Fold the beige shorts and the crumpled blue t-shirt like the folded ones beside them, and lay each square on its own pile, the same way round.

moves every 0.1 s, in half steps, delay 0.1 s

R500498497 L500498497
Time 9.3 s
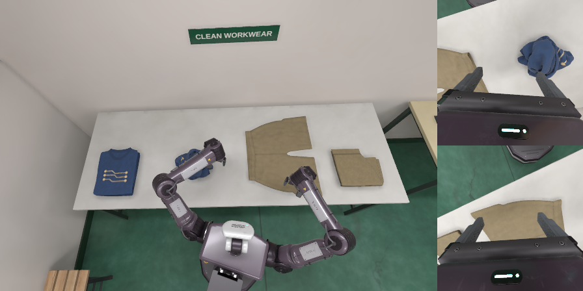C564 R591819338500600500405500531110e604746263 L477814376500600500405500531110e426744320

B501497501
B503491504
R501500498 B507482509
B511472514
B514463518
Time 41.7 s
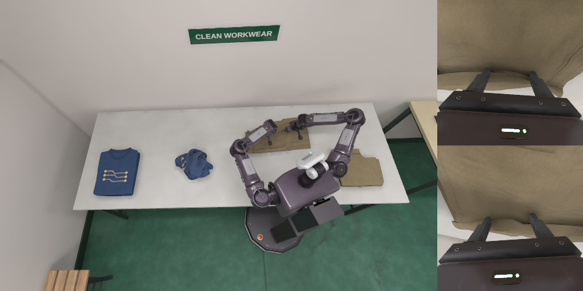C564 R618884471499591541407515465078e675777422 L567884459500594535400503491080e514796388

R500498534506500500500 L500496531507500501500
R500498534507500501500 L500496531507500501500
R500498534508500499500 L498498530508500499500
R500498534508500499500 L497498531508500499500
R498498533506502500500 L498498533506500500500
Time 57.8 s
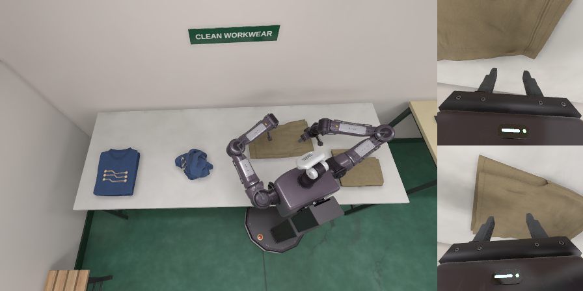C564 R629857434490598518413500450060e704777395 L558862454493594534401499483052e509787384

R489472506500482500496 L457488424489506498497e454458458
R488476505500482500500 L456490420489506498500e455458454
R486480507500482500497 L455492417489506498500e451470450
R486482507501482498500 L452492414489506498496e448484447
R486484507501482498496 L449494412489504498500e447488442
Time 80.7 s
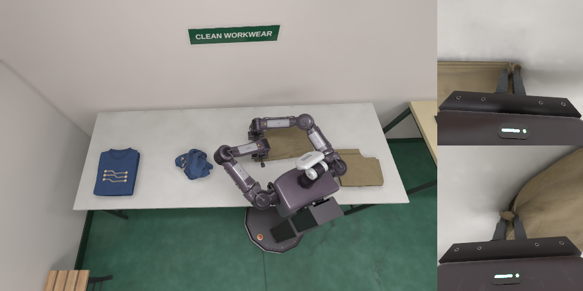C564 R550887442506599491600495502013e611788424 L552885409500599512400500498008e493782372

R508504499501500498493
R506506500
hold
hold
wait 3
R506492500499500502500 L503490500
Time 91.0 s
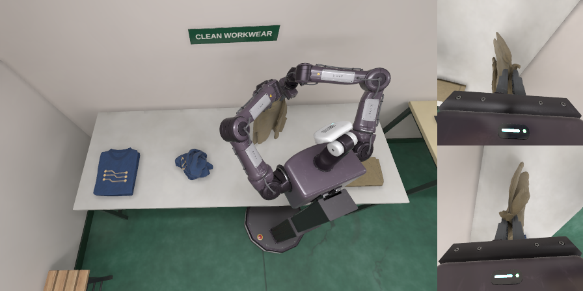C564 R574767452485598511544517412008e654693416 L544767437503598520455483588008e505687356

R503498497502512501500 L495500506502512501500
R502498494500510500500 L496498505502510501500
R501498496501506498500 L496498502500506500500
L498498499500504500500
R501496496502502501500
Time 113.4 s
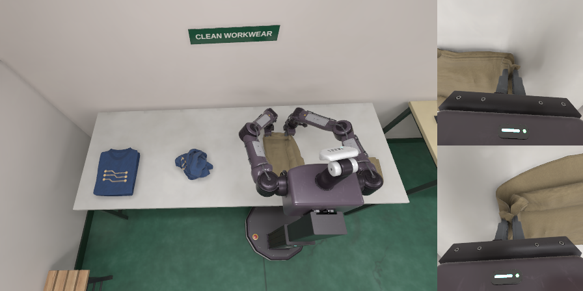C564 R606876453492600500501500400008e651771398 L571876452512599500499500600008e527768397

Re504520501 Le497520500
Re502520501 Le497520500
Re500520500 Le500522500
Re500520500 Le500520500
Re500520500 Le502518501
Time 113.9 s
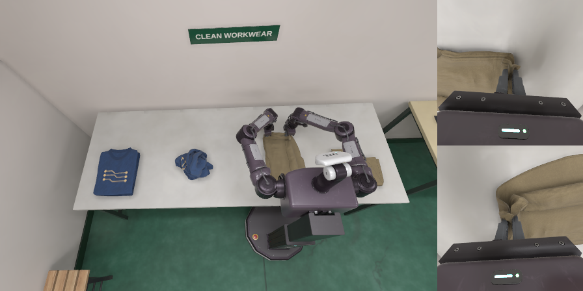C564 R606876452492600500501500400008e655775399 L571876453513599500499500600008e523773397

Re499520502 L500500494e502518501
Re497516500 Le503518503
Re494514500 Le504516501
Re494514500 Le506514502
R502502494 L500502497
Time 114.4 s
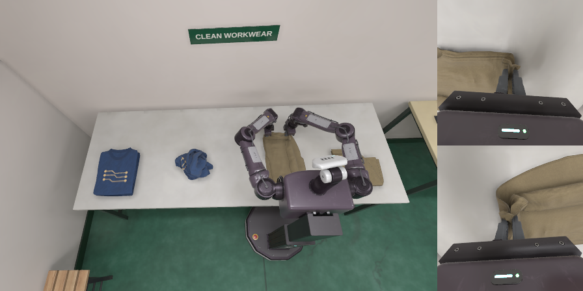C564 R606876452492600500501500400008e657779399 L571876452513599500499500600008e521777396

Re492510501 Le509510502
R503502497
hold
hold
hold
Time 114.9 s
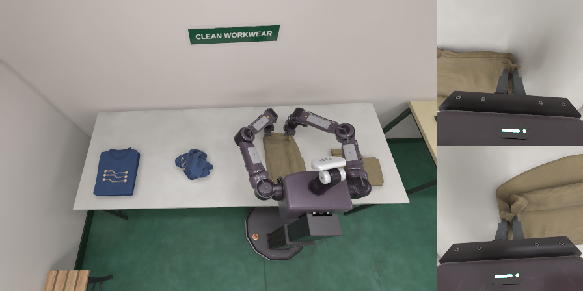C564 R606876452492600500501500400008e658780399 L571876452512599500499500600008e521778396

hold
R503500497 B505500500
B514500500
B524500500
B529500500
B528500500
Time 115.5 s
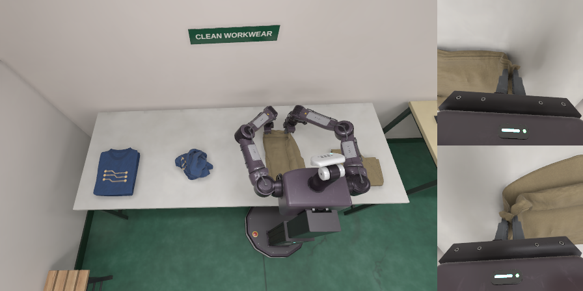C564 R606876459491600500501500400008e657780405 L571876459512599500499500600008e521778402

B521500500
B510500500
hold
hold
hold
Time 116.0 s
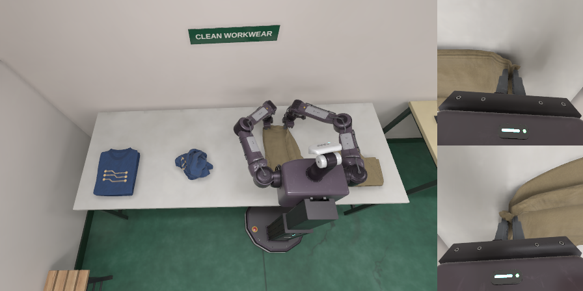C564 R606876467492600500501500400008e658780414 L571876467512599500500500600008e520778411

hold
hold
hold
hold
hold
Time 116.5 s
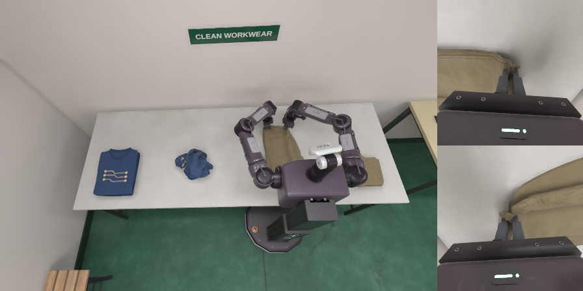C564 R606876467492600500501500400008e658780414 L571877467512599500500500600008e521778411

hold
hold
hold
hold
R499502502 L502502501
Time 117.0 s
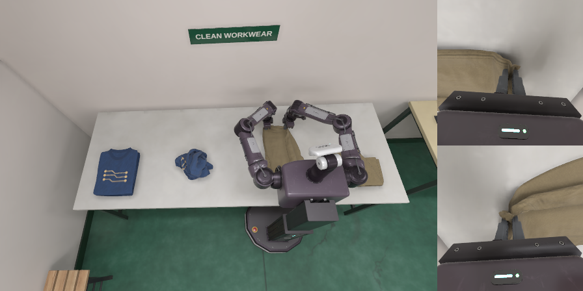C564 R606876467492600500501500400008e658780414 L571876467512599500499500600008e521778411

R499508507 L499508507
R498514511 L500514513
R497516519 L500516518
R497516519 L500518518
R500518518 L500518518
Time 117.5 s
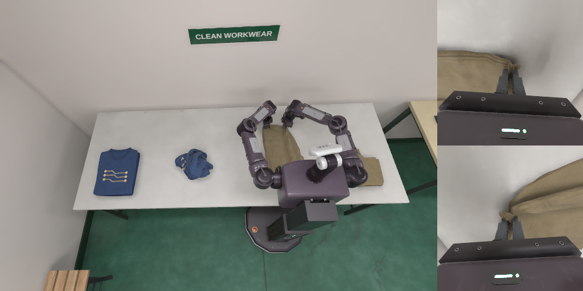C564 R605880471492600500501500400008e653783414 L571880471512599500500500600008e525781412

R500518518 L501516517
R501518517 L501516517
R502514513 L501514514
R502510507502500501500 L501510508
R502504501 L500504503
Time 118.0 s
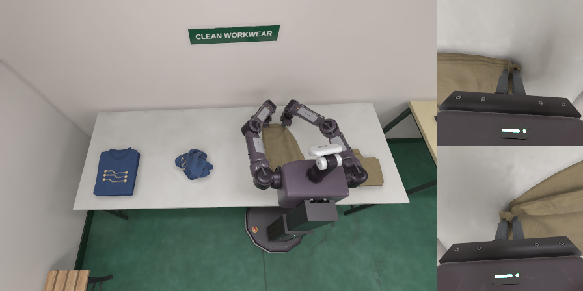C564 R605885477492600500501500400008e643789413 L571885477512599500500500600008e532785413

hold
hold
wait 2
L500500494
R504500495
L501500496
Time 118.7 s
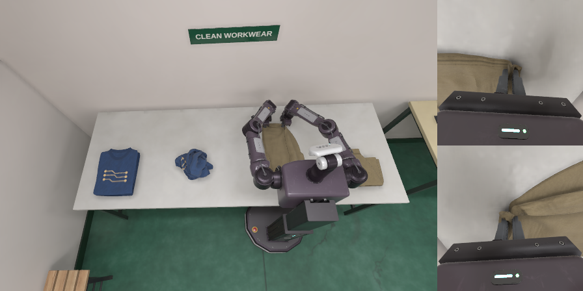C564 R604885477491600500501500400008e642789413 L571885477512599500500500600008e533786413

L500500497
L500502497
R503500497500500500506 L500502497500500500510
R501500498 L500500500500500500507
R503500500500500500512 L500498500500500500512
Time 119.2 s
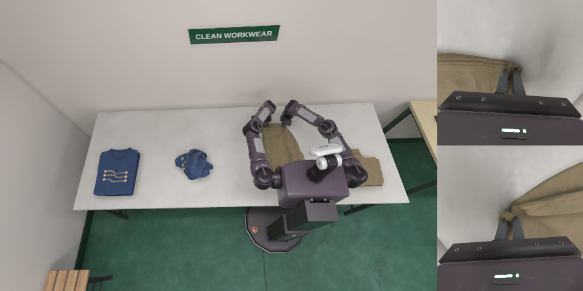C564 R605885478491600500501500400008e642790412 L571886477512599500499500600008e534786413

R503500500 L500498503
R502500501500500500517 L500498503500500500507
R502498501 L502498501
R501496498502500501505 L500498500500500500506
R503496497 L500498500
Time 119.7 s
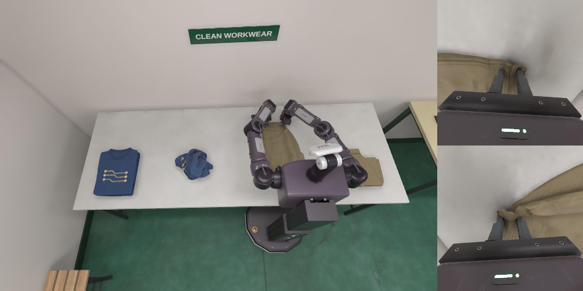C564 R604886480491600500501500400030e637792411 L571886479513599500499500600030e536787413

R504498498500500500506 L502498501502500501505
R504498498 L502498501
R501498498500500500505 L502498501500500500506
R501498498 L500498500
R503498497500500500505 L500498500500500500505
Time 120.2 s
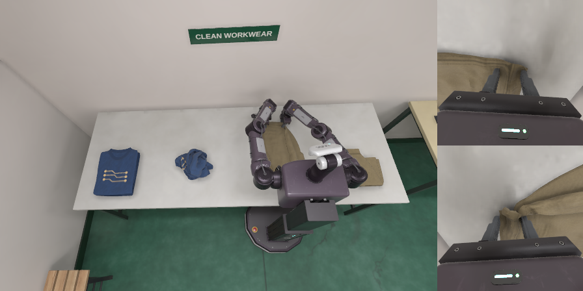C564 R604886481491600499501500400041e633794410 L571886481512599500499500600042e538788414

R505496497 L499498502
R504496498502500501506 L500500503500500500505
R504498498 L502500501
L501500498
R502496494
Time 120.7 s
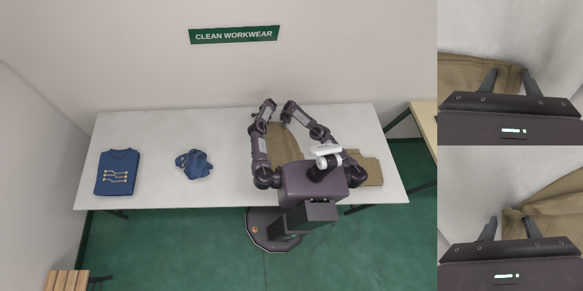C564 R604886483491600500501500400052e632795409 L571886482513599500499500600052e541789414

L500500494
hold
hold
R505486491e508488507 L501486493
R503472490e513476509 L499472492
R505458488e516470509 L499460492
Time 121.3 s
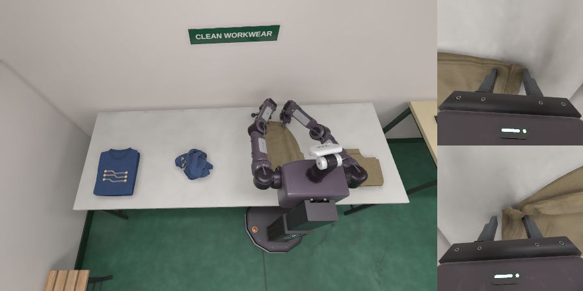C564 R604885483491600500501500400052e632794409 L571885482513599500500500600052e541789414

R503454484500502500506e521466510 L500454487500500500506
R507458480 L502458483
R508468472499500502512 L501466477500500497512
R512472468 L504470471500500494500
R514474462500500503518 L506472468500498494514
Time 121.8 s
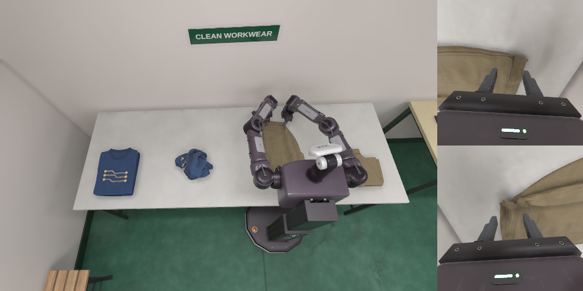C564 R605874480490600500500500400052e642783413 L571875480513599500500500600056e533781413

R515476455 L506476463
R520478449500500503506 L508476457500500497506
R524480444 L510478451500500494500
R527482438499500504506 L512480447500500494506
R527482431 L511480441501502496500
